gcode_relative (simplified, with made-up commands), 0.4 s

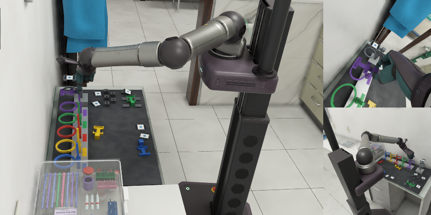R 627 -5 949, 13 -1 -99, 14 -99 3, 5, tips 15 32 124, 16 59 126, 7 45 62, -10 43 56, -22 42 51. Base. Camera 403 1453 1812, -7 -84 -54, -100 2 9

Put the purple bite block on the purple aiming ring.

G91 G1 X-0.1 Y0.0 Z-1.2 A0.0 B0.0 C0.0 S0.0
M100 (thumb) 0.4 -4.4 2.0
M100 (index) -0.6 5.2 2.2
